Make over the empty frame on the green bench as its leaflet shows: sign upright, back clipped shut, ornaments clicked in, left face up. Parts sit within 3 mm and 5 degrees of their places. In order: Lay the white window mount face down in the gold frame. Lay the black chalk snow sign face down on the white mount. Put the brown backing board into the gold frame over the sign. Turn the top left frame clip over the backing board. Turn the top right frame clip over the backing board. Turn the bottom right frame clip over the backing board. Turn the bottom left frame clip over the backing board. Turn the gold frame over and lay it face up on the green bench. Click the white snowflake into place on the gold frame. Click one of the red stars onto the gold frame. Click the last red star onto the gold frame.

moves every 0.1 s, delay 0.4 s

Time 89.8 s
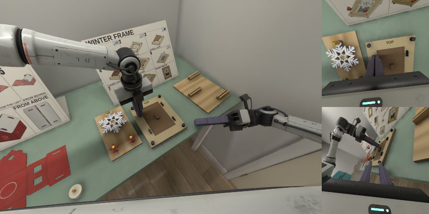C552 R536610314401515500514592537026e630561256 L477617330500600500585500552003e417521295 E496552

L504510500500548500500e503507502
L505510499500553500500e502509502
L505510498500554500500e501510502
L505510497500554499500e501509502
L504510496500553499500
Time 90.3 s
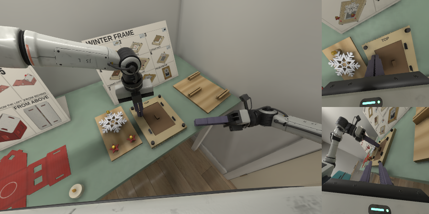C552 R536610314401515500514592537026e630561256 L478617331500600500598500522002e418522296 E496552

L504510496500543499500
L503510496499531499500
L502506497499518499500
L502502498499507500516
L501502498
